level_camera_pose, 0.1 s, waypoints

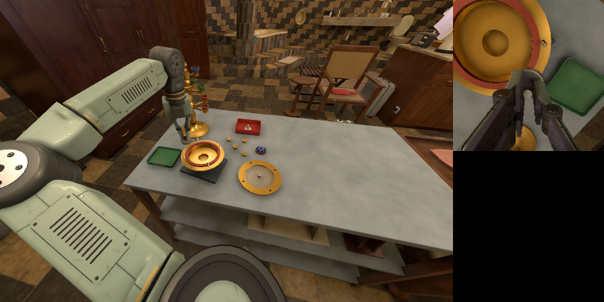R -161 356 461, -1 100 1, -95 -1 -31, 9. Base. Head -3 44. Camera 524, 0 69 72, 100 0 0
R460589365499600501405499469009 B500500500 E500500

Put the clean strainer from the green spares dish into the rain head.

R475591361500600500405500469000
